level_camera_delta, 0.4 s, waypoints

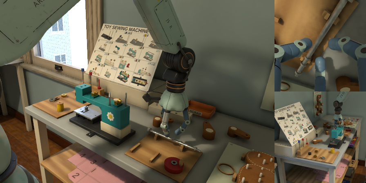R 133 387 629, 1 100 -1, 59 0 80, 30, tips 0 -23 147, 20 11 146, -20 11 147. Base. Camera 435, 2 37 93, 100 -5 0

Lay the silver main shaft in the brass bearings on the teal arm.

R501526499500500500501i500500500m500500500 B500500500
